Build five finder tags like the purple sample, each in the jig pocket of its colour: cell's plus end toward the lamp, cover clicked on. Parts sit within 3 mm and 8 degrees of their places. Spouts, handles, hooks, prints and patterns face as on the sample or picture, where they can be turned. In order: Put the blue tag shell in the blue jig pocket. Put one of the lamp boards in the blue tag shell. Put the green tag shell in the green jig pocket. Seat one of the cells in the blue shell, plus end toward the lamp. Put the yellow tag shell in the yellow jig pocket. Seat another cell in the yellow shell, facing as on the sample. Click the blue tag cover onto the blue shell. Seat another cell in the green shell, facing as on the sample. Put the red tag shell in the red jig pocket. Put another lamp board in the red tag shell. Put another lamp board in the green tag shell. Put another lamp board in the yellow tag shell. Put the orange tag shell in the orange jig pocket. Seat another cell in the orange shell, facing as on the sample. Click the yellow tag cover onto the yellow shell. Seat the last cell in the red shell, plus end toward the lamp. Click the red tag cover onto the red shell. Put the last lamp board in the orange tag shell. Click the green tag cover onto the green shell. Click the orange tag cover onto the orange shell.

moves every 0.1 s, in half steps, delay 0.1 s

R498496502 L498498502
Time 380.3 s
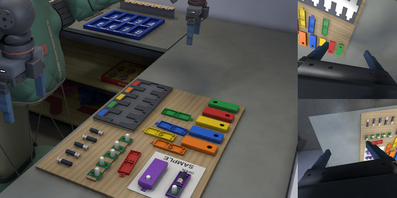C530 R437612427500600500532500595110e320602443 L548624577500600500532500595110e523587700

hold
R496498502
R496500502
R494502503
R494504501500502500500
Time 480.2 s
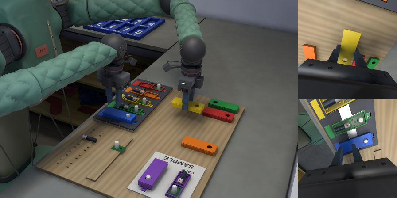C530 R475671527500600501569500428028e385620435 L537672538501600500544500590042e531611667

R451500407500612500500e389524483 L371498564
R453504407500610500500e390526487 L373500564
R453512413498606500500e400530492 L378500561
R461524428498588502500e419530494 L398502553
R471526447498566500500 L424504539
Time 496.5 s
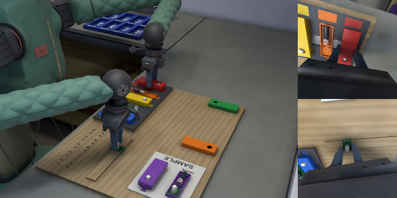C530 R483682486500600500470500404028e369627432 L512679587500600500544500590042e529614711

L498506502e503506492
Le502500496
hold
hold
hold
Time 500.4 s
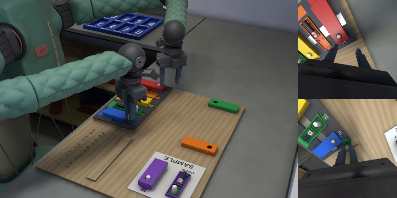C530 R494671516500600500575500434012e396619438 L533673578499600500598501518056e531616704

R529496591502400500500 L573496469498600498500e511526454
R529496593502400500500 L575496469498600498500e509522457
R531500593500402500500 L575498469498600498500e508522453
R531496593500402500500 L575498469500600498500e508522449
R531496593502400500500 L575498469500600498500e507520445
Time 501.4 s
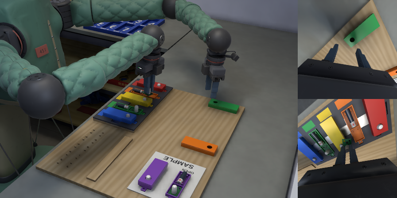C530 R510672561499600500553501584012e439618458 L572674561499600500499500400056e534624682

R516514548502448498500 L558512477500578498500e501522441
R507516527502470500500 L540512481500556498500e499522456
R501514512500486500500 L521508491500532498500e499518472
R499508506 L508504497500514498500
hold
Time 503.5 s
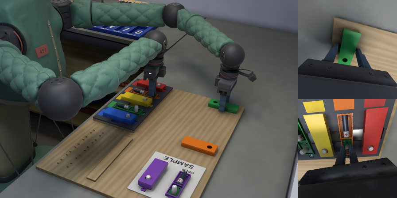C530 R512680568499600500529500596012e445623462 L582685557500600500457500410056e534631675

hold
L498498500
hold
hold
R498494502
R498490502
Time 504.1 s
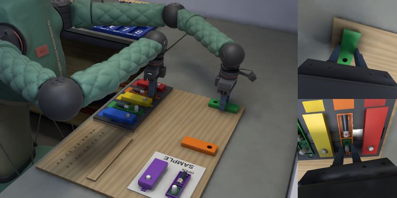C530 R512680568499600500529500596022e445623462 L582685557500600500457500410042e535631675

R498478502
R498462500
R505456491 L498494502
R513462474500502500500 L498488502
R526476447500504500532e478498483 L496474502500498500500
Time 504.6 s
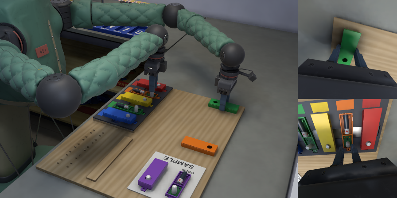C530 R513673566499600500529500596022e444620462 L582684557500600500457500410042e534630675

R542486412500506500500e467504474 L490456501500492500500e498482486
R553494389500506500500e462512470 L471444497500476500500
R558496378500506500500e464518472 L447444492500452500500
R560498378500508498500e471520477 L426458491500430500500
R557496384498508498500e480516484 L414478490500416500500
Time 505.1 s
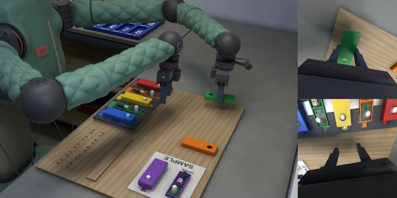C530 R527671539499600501535500594054e433621454 L572673555500600500486500401042e534623676

R555498391498506498500e487512490 L406490489500408502500
R552498397498506500500 L404496489500406502500
R551498401500506500500 L406496489500408502500
R550500399500506498500 L404498487500406500500e499496488
R550504399498506498500 L402498488500406500500e498490482
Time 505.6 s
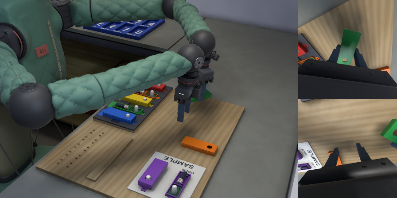C530 R541672511499600501540499592054e429623451 L548673552500600500563500422042e534620677

R545510406498506498500 L402496488500406502500e498490482
R537516425498506498500 L402494490500406502500e498490480
R529520442 L402496488500404502500e497490474
R518516466 L400498486500402500500e496490470
R508508483 L402496488500404500500e496490468
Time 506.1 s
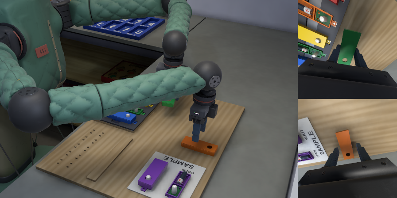C530 R550676493500600500543500590054e430626451 L524673548500600500600500494042e533615674

R503502496 L400496488500402500500e494482466
R500500502500502500500 L400496488498404500500e494484464
L404496487498406500500e491480459
L404496489500406502500e491480459
R498496502 L410500489500412502500e491482459
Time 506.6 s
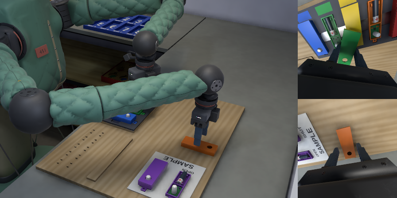C530 R550677492500600500544500590054e430626451 L499672544500600500571500570042e530607666

L435500492500434500500e492488465
L461502497500460500500
L482502500
L494500503498494500500
hold
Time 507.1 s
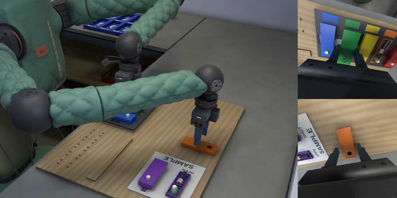C530 R550677492500600500544500590054e430626451 L489673542500600500544500590042e529604661

hold
hold
hold
R498504502 L500504502
R500512502 L502510502
R500522502 L500516502
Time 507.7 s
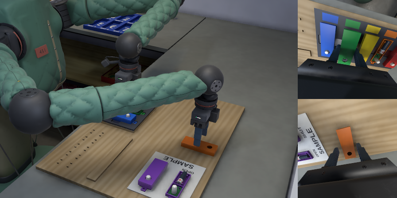C530 R550678492500600500544500590054e430627451 L490675542500600500544500590042e529605661

R498524502 L500518502
R496524502 L498518502
R498518502 L498512502
R498510502 L498508502
R498504504 L498508502
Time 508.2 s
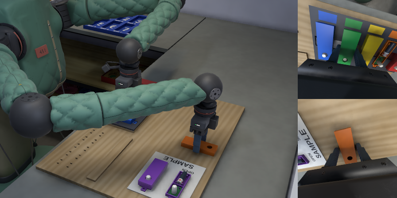C530 R550684492500600500544500590054e430630451 L490679542500600500544500590042e530608661

L498506502
L498504502
hold
hold
L498498502
hold
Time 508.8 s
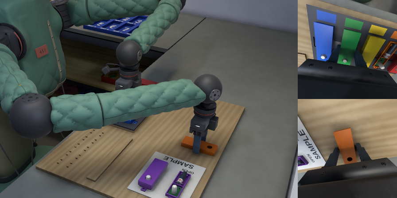C530 R550685492500600500544500590054e430630451 L490681542500600500544500590042e530609661

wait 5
R500494502500500500475 L498504502
L498510502
R498496502 L498518502
L498524502
L500528502
R500498502 L498530502
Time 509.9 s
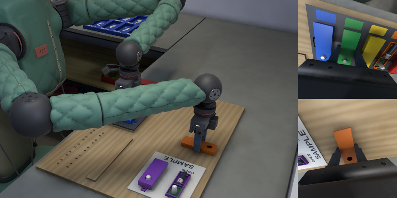C530 R550684492500600500544500590041e430630451 L490681542501600500544500590042e530609660

hold
hold
hold
L498516502
L498506502e502508498
L498500502e499502494
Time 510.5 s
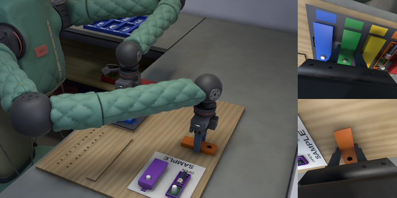C530 R550684492499600500544500590041e431630451 L490681542500600500544500590042e530609661

L498498502500500500510
L498496502500500500509
hold
hold
R498496502
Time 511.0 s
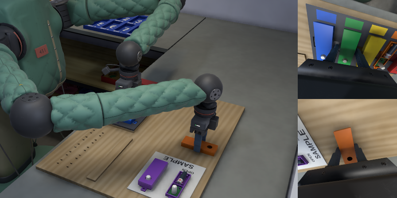C530 R550684492500600500544500590041e430630451 L490681542500600500544500590051e530608661

R498492502 L498492502
R497484504 L498482502
R495464509 L498462504
R490448519 L501440508
R475442543e505476505 L507426523
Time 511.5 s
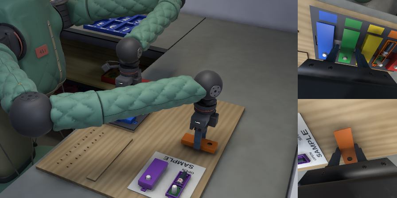C530 R549679493500600501544500590041e430627451 L490674543500600500544500590051e529605662

R458450571 L513426545
R443466597 L525442576e503484576
R435482617 L536462602e507496606
R430494625 L543484624e505508624
R427498630 L548494633e500516635
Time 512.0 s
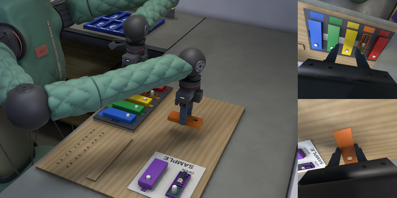C530 R536672517500600500544500590041e429622451 L497662563500600499544500590051e529600685

R427500630 L548498635
R427500630 L546498635
R427500628 L546498633e478526638
R427498628500498502500 L546498631
R427498628e548492532 L543498624
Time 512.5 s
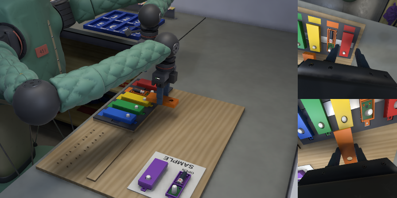C530 R517672549500600500544500590041e434621455 L509662597500600499544501590051e524605722

R432500621e553492538 L537500608
R443502599e549498536 L525502576
R456504574e540506529 L515502544
R475502539e522506515 L506502515
R488500516 L500500502
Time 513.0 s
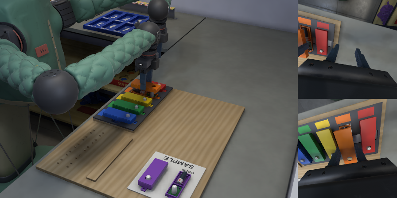C530 R505673572499600499543501590041e444619462 L516663614500600499544501590051e518609740

hold
R498498502
hold
R498498500
hold
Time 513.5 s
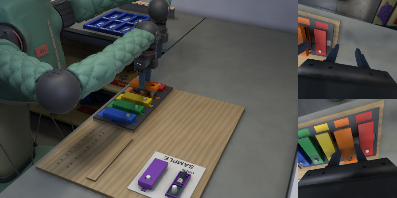C530 R504673573499600500543501590041e444619462 L516663615500600500544500590051e518609740

hold
R498498496 L498496496
R495498495 L497498494
hold
R498498498
hold
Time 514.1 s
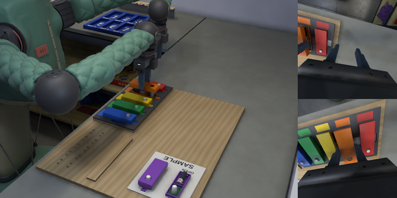C530 R504673572499600500543500590041e444619462 L516663614500600500544500590051e518609740

hold
R498504500
R498510500
R498516500
R498518498
R498518498
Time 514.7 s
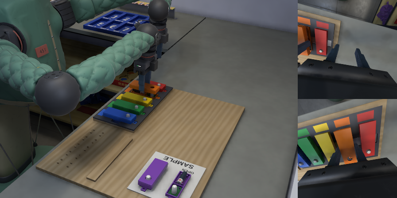C530 R504676572499600500543501590041e444621462 L516663614500600500544500590051e518609740

R498514498
R498510500
R498508500
R498506500
R498506500
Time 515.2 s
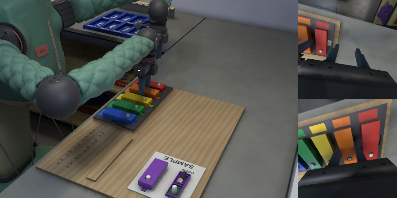C530 R504680572499600500543500590041e444623462 L516663614500600500544500590051e518609740

hold
hold
hold
R498496498
R498492498
R498488500
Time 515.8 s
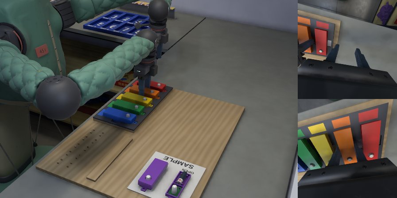C530 R504680572499600500543501590041e444623462 L516663614500600500544500590051e518609740

R498484500
hold
hold
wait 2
R498498500
R498502500
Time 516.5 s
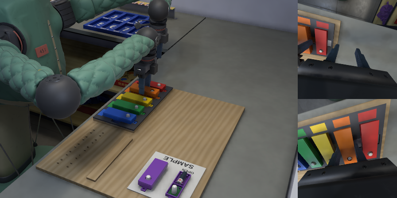C530 R504678572499600500543500590041e444622462 L516663614500600500544500590051e518609740

R498508500
R498508500
R498506500
R498504498502500500500
hold
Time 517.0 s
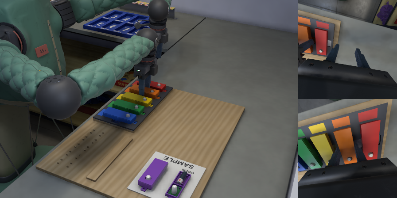C530 R504680572500600500543501590041e445623462 L516663614500600500544500590051e518609740

hold
R498500500
hold
R498506500
R498512500e504504503
R498520500e504510502
R498526500
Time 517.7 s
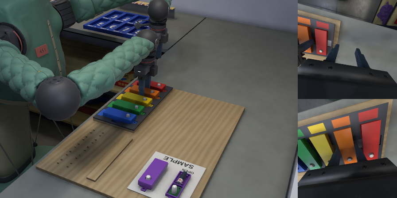C530 R504680572500600500543500590041e444622462 L516663614500600500544500590051e518609740

R498530500
R498532500
hold
hold
hold
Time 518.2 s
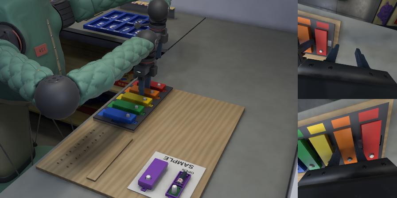C530 R504681572500600500543500590042e444623462 L516663614500600500544500590051e518609739

hold
R498516498
R498506498
R498502500
R498498500500500500510
R498498500500500500509
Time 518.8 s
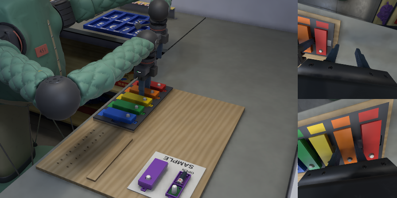C530 R504681572499600500543500590041e444623462 L516664614500600500544500590051e518609740

hold
L496496500
hold
R498492498
R498484498
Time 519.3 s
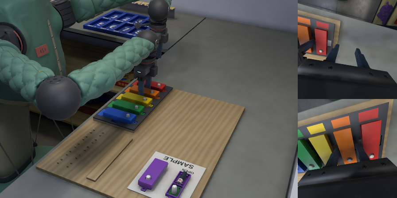C530 R504681572499600500543500590050e444623462 L516663614500600500544500590051e518609740

R496462498
R491440495
R476414481e474462487
R458402467500500500529e455456475
R449404458
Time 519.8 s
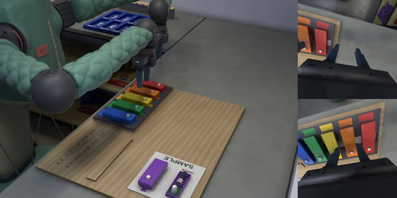C530 R500665568500600500543500590058e439615459 L516663614500600500544500590051e518609740

R449418458
R466448472500500500500
R484474486
R496492498
hold
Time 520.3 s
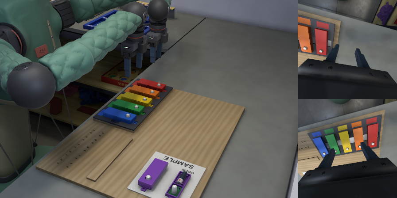C530 R493653562500600500543500590079e430610454 L516663614500600500544500590051e518609740

hold
hold
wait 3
R498498502
hold
hold
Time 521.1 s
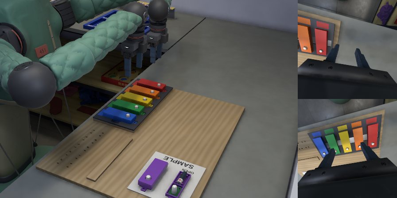C530 R493653563500600500543500590079e431610455 L516663614500600500544500590051e518609740

hold
hold
hold
hold
hold
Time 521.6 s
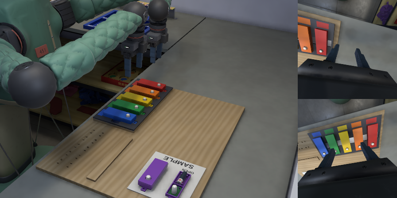C530 R493653563500600500543500590079e431610455 L516663614500600500544500590051e518609740

hold
hold
hold
hold
hold
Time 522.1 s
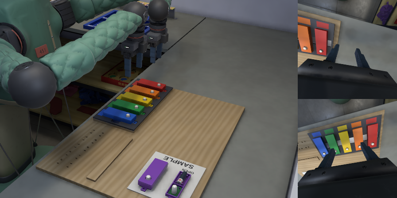C530 R493653563500600500543500590079e431610455 L516663614500600500544500590051e518609740

done
